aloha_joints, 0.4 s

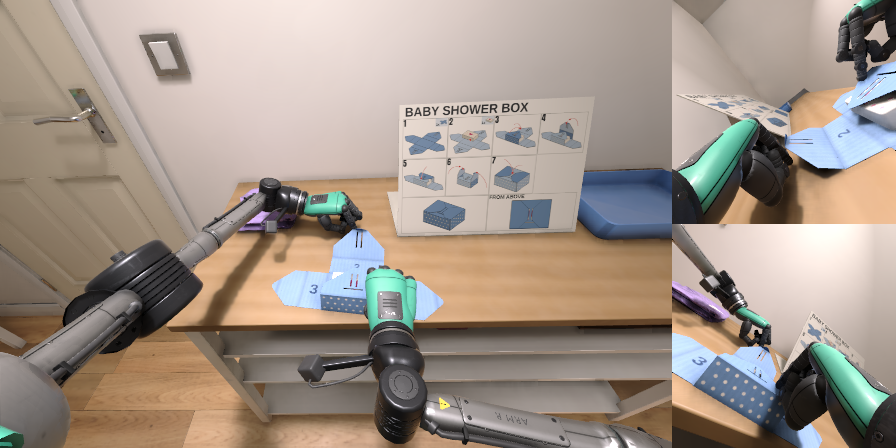R joints 57 29 -91 122 -31 -84 88, 467 40 49, 64 11 -76, 75 12 65, 0, tips 21 44 80, 17 48 125, 6 43 74, -10 40 66, -22 39 60. L joints 67 23 -49 35 128 -75 -97, 639 112 18, 9 -59 -80, -12 79 -60, 0, tips 21 -44 81, 18 -48 125, 6 -44 75, -10 -40 66, -23 -39 60. Torso joints 196. Base. Camera 168 22 470, 72 21 -66, 24 -97 -4
[1.172, 0.401, -0.849, 0.614, 2.226, -1.303, -1.695, 0.00, 0.021, -0.044, 0.081, 0.018, -0.048, 0.125, 0.006, -0.044, 0.075, -0.010, -0.040, 0.066, -0.023, -0.039, 0.060, 1.002, 0.506, -1.589, 2.122, -0.538, -1.462, 1.531, 0.00, 0.021, 0.044, 0.080, 0.017, 0.048, 0.125, 0.006, 0.043, 0.074, -0.010, 0.040, 0.066, -0.022, 0.039, 0.060, 0.196, 0.000, 0.000, 0.000]

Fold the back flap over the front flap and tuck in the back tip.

[1.172, 0.401, -0.849, 0.614, 2.226, -1.303, -1.695, 0.00, 0.021, -0.044, 0.081, 0.017, -0.047, 0.124, 0.006, -0.044, 0.075, -0.010, -0.040, 0.066, -0.023, -0.039, 0.061, 0.991, 0.510, -1.596, 2.147, -0.552, -1.483, 1.524, 0.00, 0.021, 0.044, 0.080, 0.017, 0.047, 0.125, 0.006, 0.043, 0.074, -0.010, 0.040, 0.067, -0.022, 0.039, 0.060, 0.196, 0.000, 0.000, 0.000]
